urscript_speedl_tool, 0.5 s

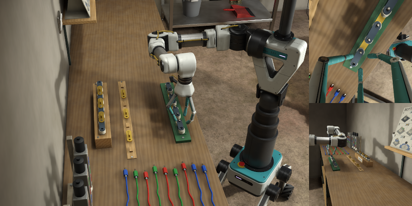R 126 1110 1323, 0 100 0, 99 0 16, 49, tips 0 -31 200, 27 16 199, -27 15 199. Base. Camera 1185, 0 61 79, 100 0 0

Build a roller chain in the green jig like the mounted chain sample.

speedl(in_tool([-0.019, 0.000, 0.009, -0.01, 0.01, 0.00]), a=5)
rq_move(182)
set_thumb([0.000, 0.000, 0.000])
set_index([0.000, 0.000, 0.000])
set_middle([0.000, 0.000, 0.000])
set_base([0.000, 0.000, 0.000])
